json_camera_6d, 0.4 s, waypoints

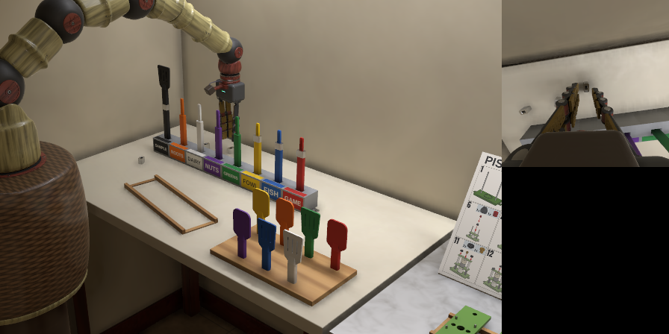R -66 -109 2217, 0 91 41, 65 31 -69, 28. Base. Camera 889, 0 -91 -42
{"arm": {"position": [-0.066, -0.109, 2.217], "rotation": [0.760, -0.265, 0.594, 0.650, 0.311, -0.694], "gripper": 0.028}, "base": [0.000, 0.000, 0.000]}

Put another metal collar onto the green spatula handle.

{"arm": {"position": [-0.065, -0.067, 2.232], "rotation": [0.758, -0.267, 0.595, 0.652, 0.311, -0.691], "gripper": 0.028}, "base": [0.000, 0.000, 0.000]}
